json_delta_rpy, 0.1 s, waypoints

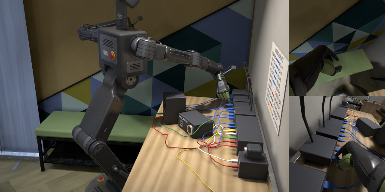R 593 -311 48, 29 -34 -89, -77 -64 0, 0, tips 10 39 122, 15 63 125, 6 45 62, -10 43 56, -22 42 51. L 412 392 292, 29 -47 -83, -60 -77 22, 10, tips 15 -29 124, 15 -64 125, 6 -44 74, -10 -41 66, -21 -39 60. Base. Camera -899 -1624 794, 51 78 -35, 84 -55 0

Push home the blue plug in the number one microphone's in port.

{"right": {"position": {"x": 5.2, "y": -6.5, "z": 1.8}, "rotation": {"roll": -0.5, "pitch": -0.6, "yaw": 0.2}, "thumb": {"thumb_x": 10.8, "thumb_y": 38.2, "thumb_z": -23.5}, "index": {"index_x": 9.9, "index_y": -44.8, "index_z": -27.0}, "middle": {"middle_x": -0.1, "middle_y": 0.2, "middle_z": 0.8}, "ring": {"ring_x": -0.1, "ring_y": 0.2, "ring_z": -0.1}, "little": {"little_x": 0.3, "little_y": 0.0, "little_z": 0.0}}, "left": {"position": {"x": 0.6, "y": -0.6, "z": 0.1}, "rotation": {"roll": 0.0, "pitch": 0.3, "yaw": 0.4}, "thumb": {"thumb_x": 0.1, "thumb_y": 0.1, "thumb_z": 0.0}, "index": {"index_x": -0.5, "index_y": 0.0, "index_z": 0.1}, "middle": {"middle_x": -0.9, "middle_y": 0.1, "middle_z": 0.0}, "ring": {"ring_x": -0.1, "ring_y": -0.3, "ring_z": 0.0}, "little": {"little_x": 0.3, "little_y": 0.0, "little_z": 0.1}}}
